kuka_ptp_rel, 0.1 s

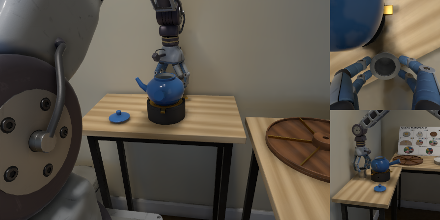R joints 6 48 80 0 51 -66, 966 -68 65, 0 0 -100, 50 87 0, 61, tips 18 -38 147, 18 39 147, -18 38 147, -18 -39 147. Torso joints 337. Camera 179 -181 357, 88 16 -45, 16 -99 -5

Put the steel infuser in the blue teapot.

PTP_REL {A1 0.00, A2 -0.11, A3 0.01, A4 0.00, A5 0.09, A6 0.00}
GRIP(44.8)
